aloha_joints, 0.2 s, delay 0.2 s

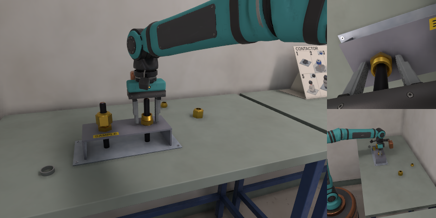R joints -31 -2 103 0 79 22, 553 298 85, 0 -1 -100, -16 99 0, 54. Camera -74 308 350, 93 -9 -35, -10 -100 1
[-0.545, -0.030, 1.801, -0.004, 1.373, 0.382, 0.49]

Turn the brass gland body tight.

[-0.544, -0.030, 1.801, -0.001, 1.372, -0.594, 0.49]
